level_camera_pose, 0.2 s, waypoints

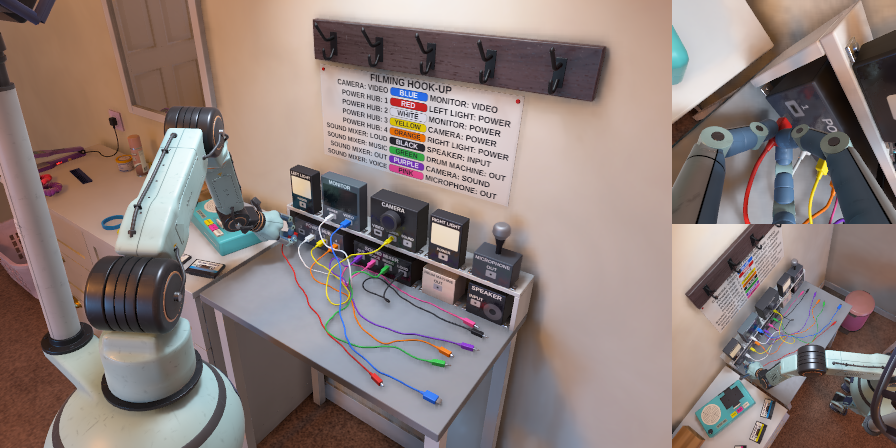R -166 809 1321, 52 62 58, 85 -36 -38, 4, tips 0 -15 145, 0 0 139, -12 7 146. Base. Camera 863, -2 51 86, 100 4 0
R458702580552562558585464462004t500500500i500500500m500500500 B500500500

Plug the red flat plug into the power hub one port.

R459703581552562559585464462000t500514493i498499499m515483488
